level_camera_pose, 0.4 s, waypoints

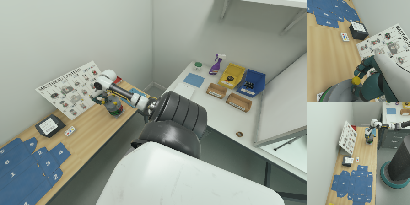R -356 580 426, 1 100 1, -99 1 -14, 22, tips 16 28 124, 24 65 125, 6 65 125, -10 42 61, -22 41 55. Base. Head -69 54. Camera 1553, 0 81 59, 100 0 0
R411645357501600501401501486022t500500500i500500500m500500500r500500500l500500500 B500500500 E500500

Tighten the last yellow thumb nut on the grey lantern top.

R411645356500600500445500416022t501501500r500499502l501499502
